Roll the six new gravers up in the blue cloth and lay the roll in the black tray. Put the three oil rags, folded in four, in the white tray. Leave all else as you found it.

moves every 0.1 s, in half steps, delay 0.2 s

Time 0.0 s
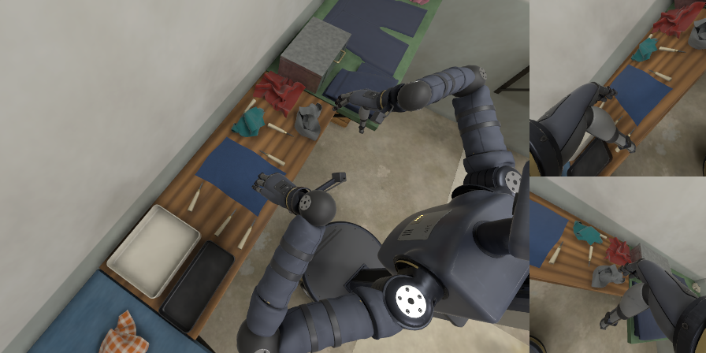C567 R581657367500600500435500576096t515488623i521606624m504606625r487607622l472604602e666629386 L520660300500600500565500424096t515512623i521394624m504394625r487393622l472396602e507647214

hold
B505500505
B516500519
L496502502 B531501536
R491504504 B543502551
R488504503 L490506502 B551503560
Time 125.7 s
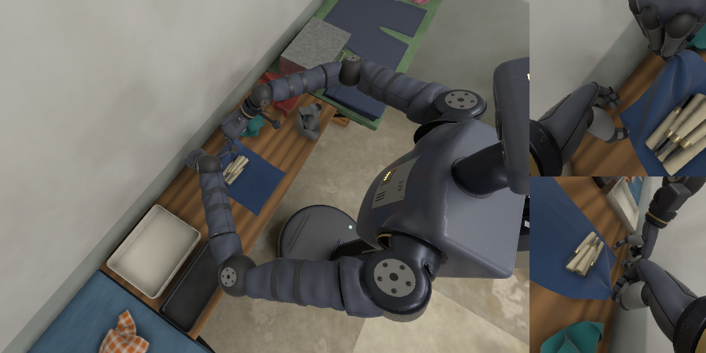C567 R480696368474594522437500423000t515540624i516554625m506545563r490543556l478542551e581640402 L456708342502600499565498424044t515484625i524425625m506425625r490459566l479461560e495651246

L503516501t500492499i500504500m500504499r500500499
Lt499500500i500499500m500498500r500500501l500500501
L500502500i500499500
L500500500
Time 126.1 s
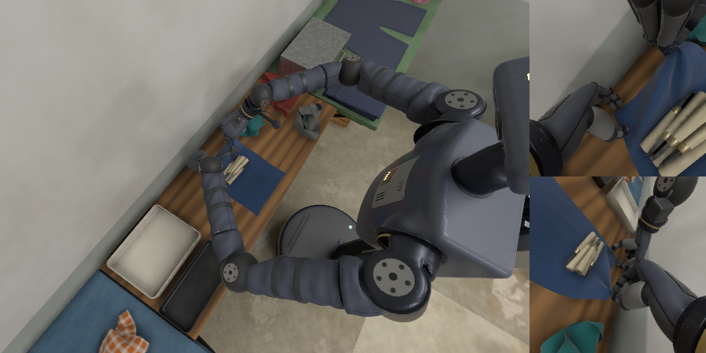C567 R480696368474594522437500423000t515540624i516554625m506545563r490543556l478542551e581640402 L456711342502600498565497424035t515478624i524428625m506428625r490460565l478461559e496653248

hold
Lt500501500
L500504500
L500506500
L500506500
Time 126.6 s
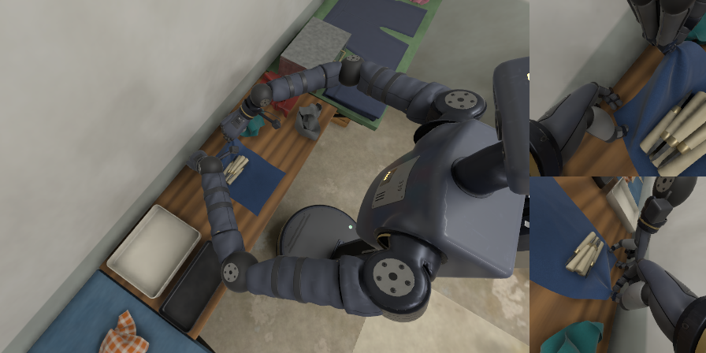C567 R480696368474594522437500423000t515540624i516554625m506545563r490543556l478542551e581640402 L456712342502600498565497424040t515480624i524426625m506425625r490460566l478461560e496653248

L502510499
hold
hold
Li500498501m500500501
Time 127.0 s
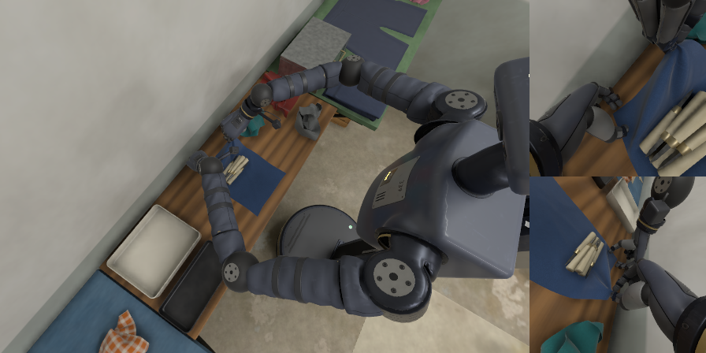C567 R480695368474594522437500423000t515540624i516554625m506545563r490543556l478542551e581640402 L456712342501600499565498424039t515481624i523427625m506426625r490460566l478461560e496653248

L501512497
hold
L501512497
hold
Li501497500
Li501499500
L503512497t501495500i500502500m500502500r500500499l501500499
L505510496t501491499i500505500m500504499r500500497l501499498
L504510494t501485497i499508499m500508498l501500497
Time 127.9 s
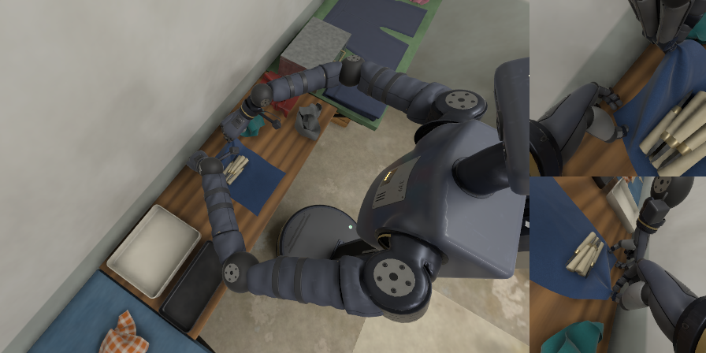C567 R480695368474594522437500423000t515540624i516554625m506545563r490543556l478542551e581640402 L456712342501600499565499424038t515480624i524427625m506426625r490460566l478461559e496653248

L506510493t501486497i499510498m500508498r500500497l501500497
L505510491t501486496i499512497m500508498r500500497l500500498
L503510492t500493499i500508499r500500497l500500498
L504508494t500493498i500506499m500505499r500500497l500500498
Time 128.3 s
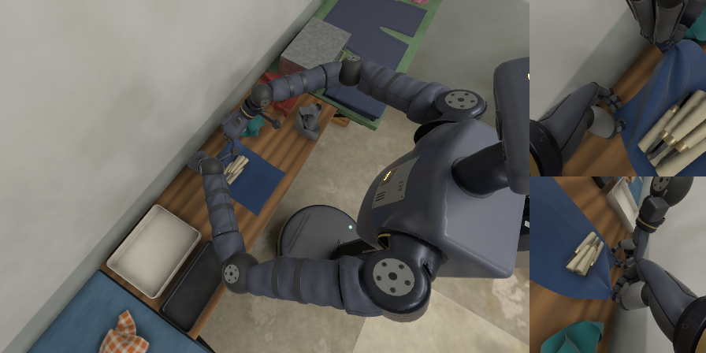C567 R480695368474594522437500423000t515540624i516554625m506545563r490543556l478542551e581640402 L457712341501600499565498424013t516463621i523435624m506435623r490460562l479461556e496653247

L504506494t500498500i500503500m500503500r500500497l500499498
L504508494t500496499i499505500m500504500l500499498
L504508494t500500501i500503501m500502501r500499497l500499498
L506508493t500495499i500505500m500504500l500499498
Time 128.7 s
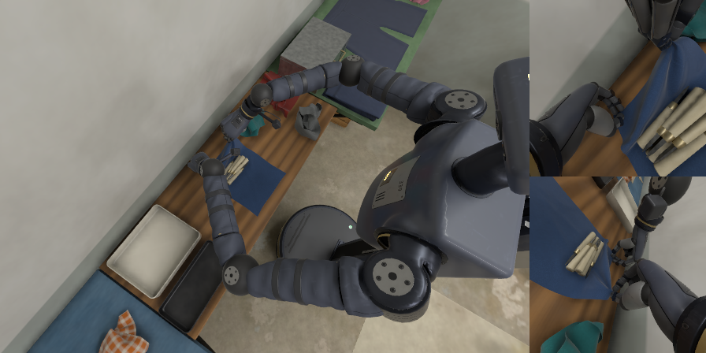C567 R480695368474594522437500423000t515540624i516554625m506545563r490543556l478542551e581640402 L458712341501600499565498424002t516458620i523440623m506440622r491460559l479460553e496654246

L505510491i500505499r499499498
Lt499512505i501495502m500496503r500501506l500501505
Lt499514505i501492503m500494503r500501507
Li501491503
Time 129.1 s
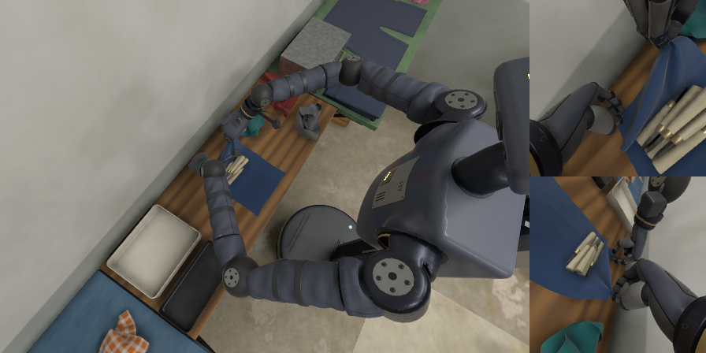C567 R480695368474594522437500423000t515540624i516554625m506545563r490543556l478542551e581640402 L458712340501600499565498424000t516457621i523444623m506443623r490459558l478459553e496654245

Lt499508502i501491503m500495502
Lt499506501i501491502m500495502r500500502l500500502
Lt499507501i502491502m501495502
Li502490502r500500502
Lt500506501m501495502l501501501
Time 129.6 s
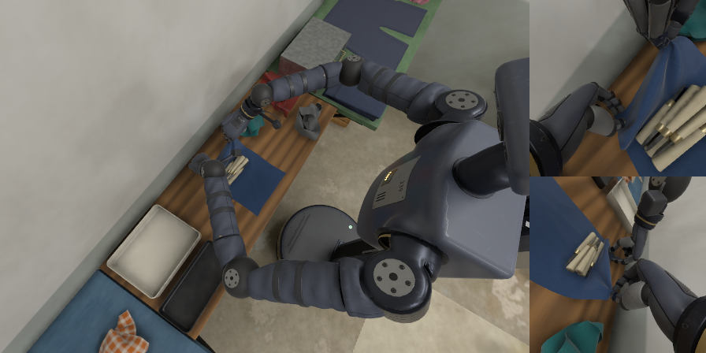C567 R480695368474594522437500423000t515540624i516555625m506545563r490543556l478542551e581640402 L458712340501600499565498424012t515467624i523440625m506439625r490460565l478460558e496654245

Li502491502
Lt500504501i501491502
Lm500495502
hold
